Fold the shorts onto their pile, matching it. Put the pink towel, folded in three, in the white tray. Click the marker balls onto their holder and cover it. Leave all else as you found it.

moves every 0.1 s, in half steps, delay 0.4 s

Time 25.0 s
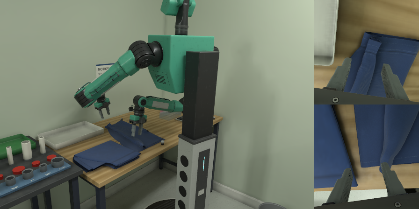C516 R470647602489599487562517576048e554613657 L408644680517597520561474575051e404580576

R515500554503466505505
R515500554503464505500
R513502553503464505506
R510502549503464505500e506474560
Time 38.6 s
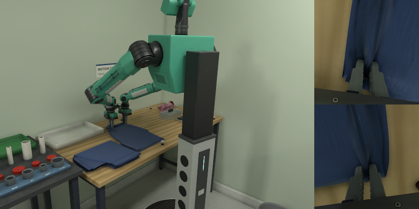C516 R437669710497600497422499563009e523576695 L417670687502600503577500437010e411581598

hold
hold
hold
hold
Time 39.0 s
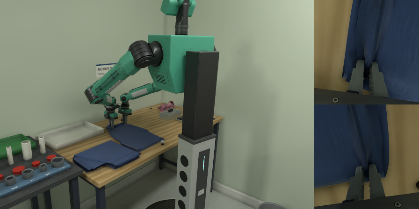C516 R437669710497600497422499563009e524576695 L417670687502600504577501437010e411581598

hold
R508500500 L505496495
R510492500 L505486495
R510482500 L503474495498500500500
R508472500502502500500 L503464495
R508464498502502502500 L505456495501502504500
R511458496505500503500 L507454494503502505500
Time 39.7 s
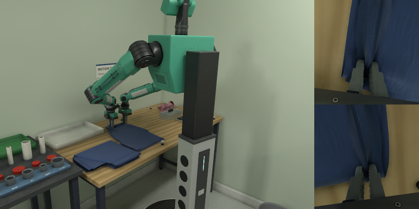C516 R437669710497600497422500563009e524576695 L418670686502600503577500437010e411581597

R511456496505500505500 L509456494503500505500
R511460496503500505500 L509464494503500505500
R510468498503500504500 L507472494503500504500
R508478498502500502500 L505482495
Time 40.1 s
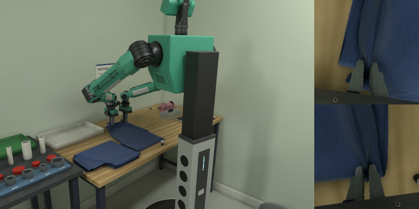C516 R438663710496600498423498564009e527576699 L418662686501600504577502436010e408579595

R506488499 L504490497500500502500
hold
hold
hold
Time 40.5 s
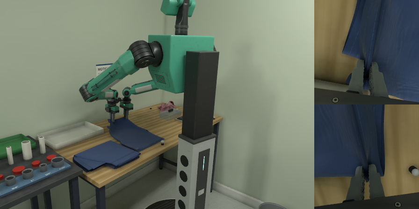C516 R440656709493600501423494563008e534575705 L420656685498600506577506436010e405577592

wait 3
R502504502 L500504500
R500512502 L498510500500500498500
R499520504500500498500 L496518501
R495526505497500496500 L495522503497500496500
R495532505497500496500 L495526503
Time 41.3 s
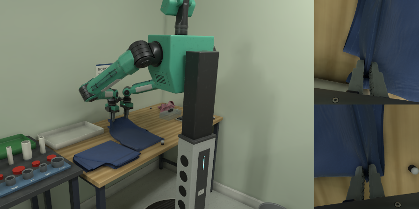C516 R440655709493600501423494563008e535574706 L420655684497600506577506436010e405576592

R495534507497502496500 L493528504497498496500
R497530507 L493526504
R497526505500500498500 L493522504498500498500
R498520502500500498500 L496516501498500498500
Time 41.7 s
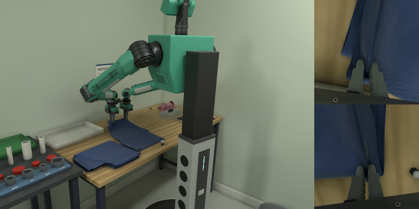C516 R439659709495600500423496563006e532575703 L419659685499600505577504436010e406578593

R500512502500500498500 L498510500498500498520
R502506502 L498504500
hold
R504500499
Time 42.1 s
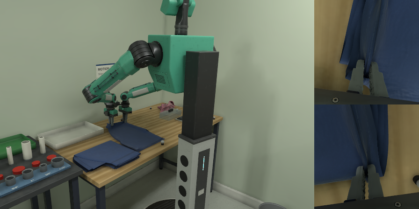C516 R437666711497600498423499564006e526576697 L417665686502600503577501437010e409579596

L502496502500500502525
L496496509500500500500
L489494515497500496521
L483492518497500495500
